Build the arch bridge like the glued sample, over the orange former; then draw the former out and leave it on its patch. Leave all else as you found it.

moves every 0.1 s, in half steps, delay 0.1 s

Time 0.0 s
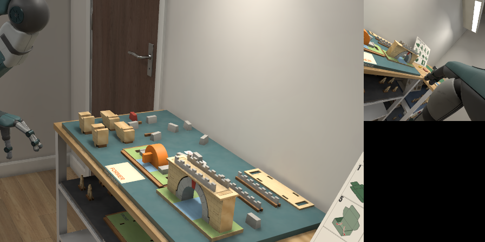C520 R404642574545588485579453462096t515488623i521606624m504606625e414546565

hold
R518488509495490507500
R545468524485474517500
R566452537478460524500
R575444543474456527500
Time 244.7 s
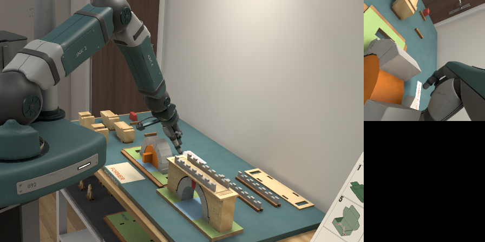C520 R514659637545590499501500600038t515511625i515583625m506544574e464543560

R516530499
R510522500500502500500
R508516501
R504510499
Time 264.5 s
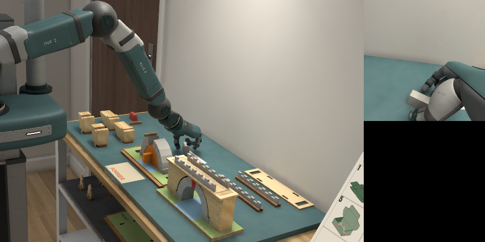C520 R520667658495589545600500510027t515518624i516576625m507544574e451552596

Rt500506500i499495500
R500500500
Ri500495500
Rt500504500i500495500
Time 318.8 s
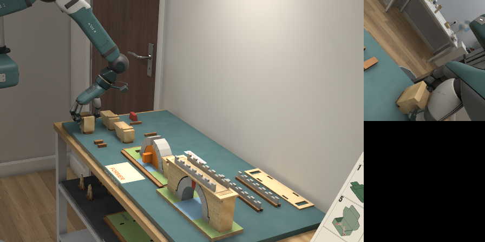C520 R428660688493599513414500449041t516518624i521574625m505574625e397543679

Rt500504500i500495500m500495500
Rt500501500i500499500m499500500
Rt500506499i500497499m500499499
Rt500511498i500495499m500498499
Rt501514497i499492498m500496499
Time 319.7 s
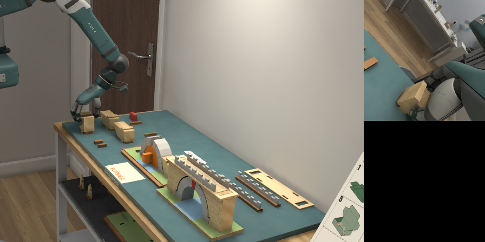C520 R428660688493599513414500449035t516521624i521571625m504571625e397543679

R500474500508492499500i500491498
R502474498519480494500
R505478495531466490500
R507482495536458487500
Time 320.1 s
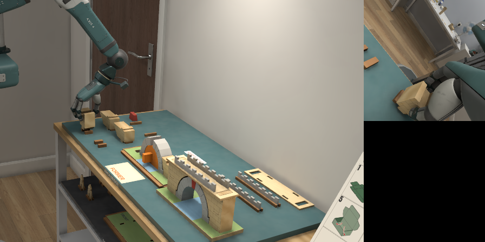C520 R429655688493598519418506443035t516520624i521570625m504570625e395538677

R509484496536454485500
R512484500534452484500
R513484502531450482500
R514486501527448483500
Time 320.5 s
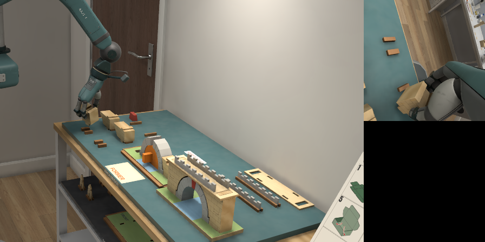C520 R431652688493590542443531424035t516520624i521570625m504570625e391529673

R517488503525448481500
R517488505523448480500
R517488505519446480500
R517490505517446479500
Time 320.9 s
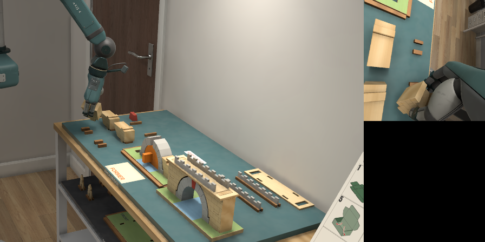C520 R434649689485582555481552417035t516520624i521570625m504570625e387523670

R519490505514446477500
R518490507510444478500
R518488509508444478500
R518488509506444479500
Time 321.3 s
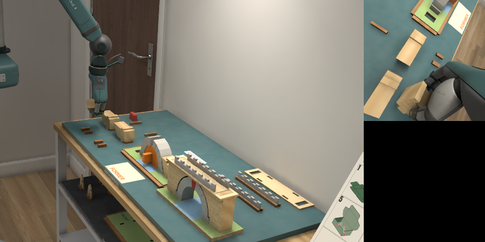C520 R438646691475579555525561424035t516520624i521570625m504570625e385520668

R518488509504444477500
R518488509502446475500t500514497
R516490509500446476500
R514490512498444476500
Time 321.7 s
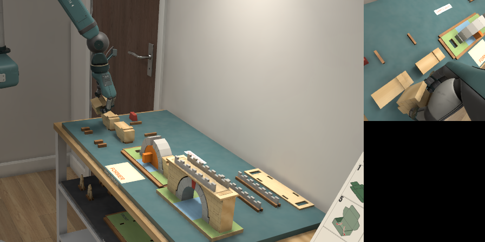C520 R442644692467583545563555445035t516520624i521570625m504570625e383518668

R514488512495444474500
R514488512493446475500
R514488512491448475500
R512488512489448474500
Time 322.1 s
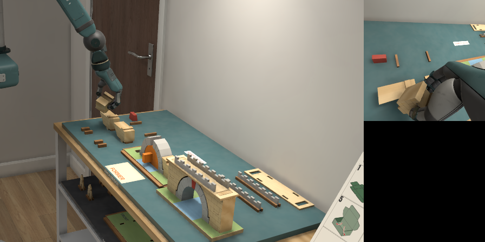C520 R445642694468591528589539476035t515520624i521570625m504571626e381516668

R510490512487448472500
R510490512485448472500
R508490513483448473500
R508490513483450471500
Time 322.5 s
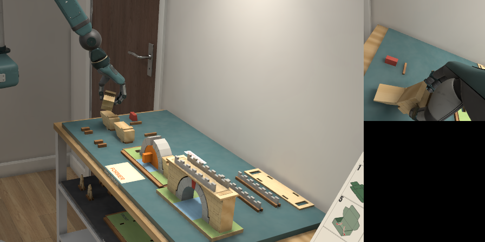C520 R448640696480598508598519511035t515520624i521570625m504571626e379514669

R508490511481454471500
R506492511481460475500
R504494509484468480500
R501496506492482489500
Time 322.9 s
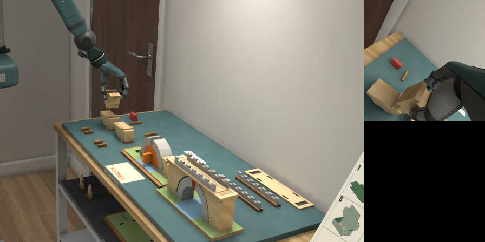C520 R451638697502600490590503543035t515520624i521570625m504571626e377513670

hold
hold
hold
R500500498500500500500 B503500500
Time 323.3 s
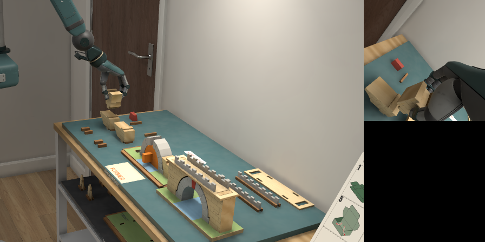C520 R452638698507599487587500550035t515520624i521570625m504571626e377513671

B512500500
B526500500
B539500500
B549500500
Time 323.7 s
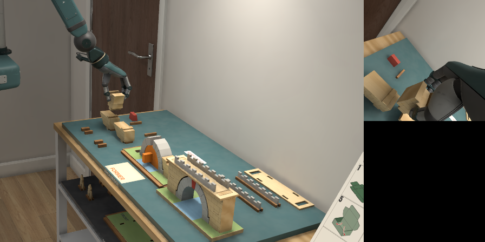C520 R455638692508599487587500550035t515520624i521570625m504571626e379513666

B556500500
B561500500
B562500500
B559500500
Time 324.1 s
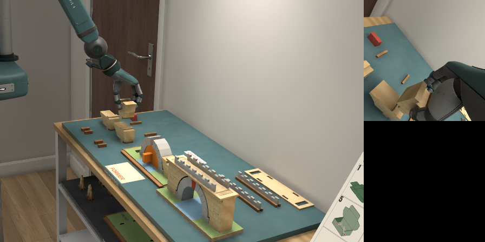C520 R468638670507599487587500550035t515520624i521570625m504571626e391513646

B553500500
R498498502 B544500500
B534500500
B521500500
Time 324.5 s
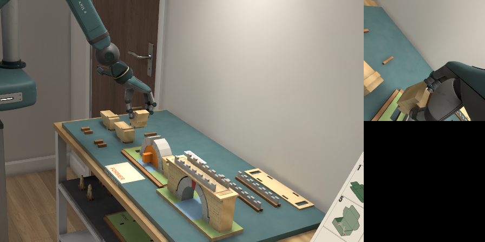C520 R479638651507599487587500550035t515520624i521570625m504571626e403513626

hold
hold
hold
hold
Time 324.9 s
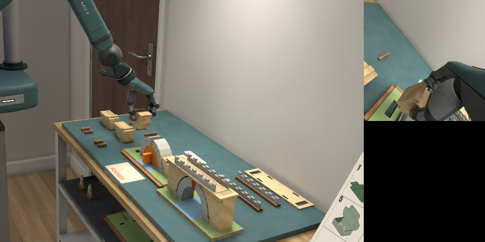C520 R481638648507599487587500550035t515520624i521570625m504571626e406513621

hold
hold
hold
hold
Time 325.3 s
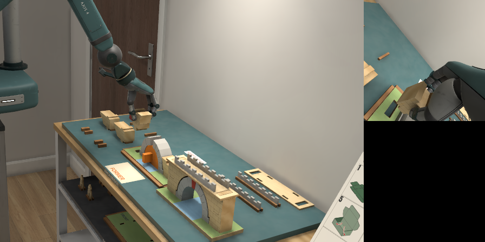C520 R481638648507599487587500550035t515520624i521570625m504571626e406513621

R500504498
R502524498
R505544495498498498500
R507550495
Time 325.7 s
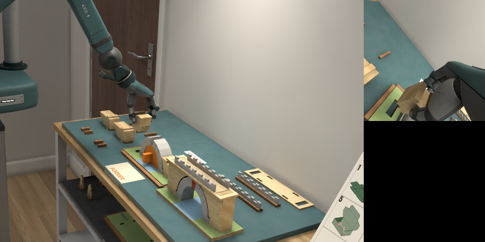C520 R481641648507599486586500550035t515520624i521570625m504571626e407514621

R505544495
R501534496
R502526498
R502518498500498498500
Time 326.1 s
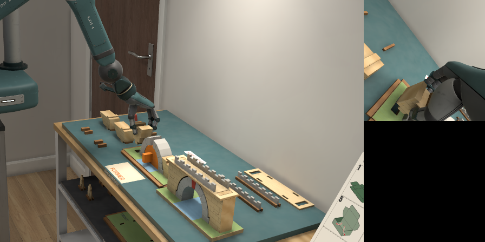C520 R482650647508599486586500551035t515520624i521570625m504571626e413521623

R500514498
R500508500500500500500
R500502500m500494497
hold
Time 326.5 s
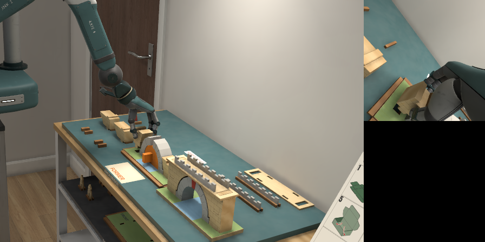C520 R483653647509599485586500551035t515520624i521570625m504571626e415523623

hold
hold
R500502500
R500506500
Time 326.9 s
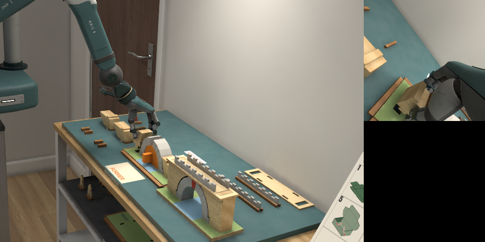C520 R482653646509599485586500551035t515520624i521570625m504570625e415523623

R498508500
R498508500
R498510500
R500510500
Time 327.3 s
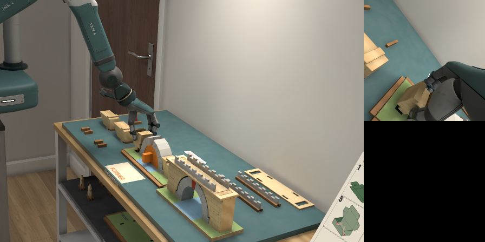C520 R482655647509599485586500551035t515520624i521570625m504570625e416524624

R500510500
R500508500
R500508500
R500510500
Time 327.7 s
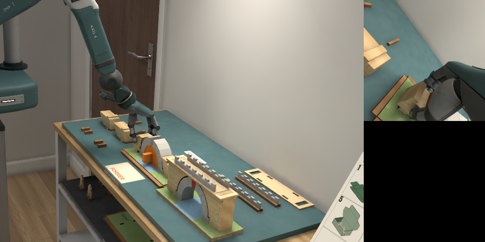C520 R482657647509599485586500551035t515520624i521570625m504570625e417526624

R500510500
R500510500
R500506498
hold
